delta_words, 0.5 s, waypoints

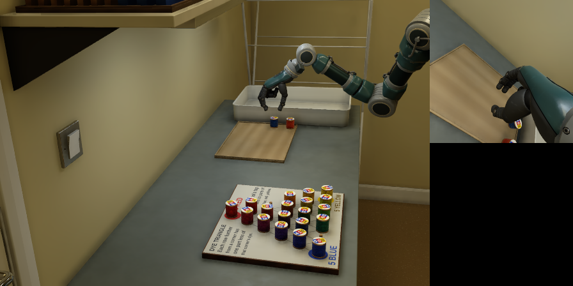R 193 571 1792, -5 100 0, -99 -5 16, 35, tips 15 22 124, 23 72 126, 6 72 125, -10 40 66, -21 39 59. Base. Camera 708, -1 37 93, 100 4 0

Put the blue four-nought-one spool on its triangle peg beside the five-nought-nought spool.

R right 23 down 38 away 132 cw 16 open 1t500500500i500500500m500500500r500500499l500500500 B500500500
